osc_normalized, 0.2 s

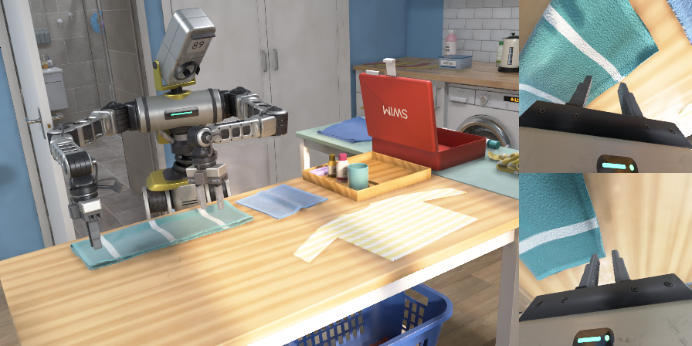R 617 -315 71, 14 4 -99, 95 27 14, 24. L 485 16 69, 6 5 -100, 65 76 8, 48. Base. Camera 1960 -198 650, -92 23 -32, 26 96 -7

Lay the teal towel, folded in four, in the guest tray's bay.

[0.000, 0.000, 0.000, 0.000, 0.000, 0.000, 0.57, -0.025, -0.235, -0.005, -0.030, 0.017, 0.380, 0.08, 0.000, 0.000, 0.000]
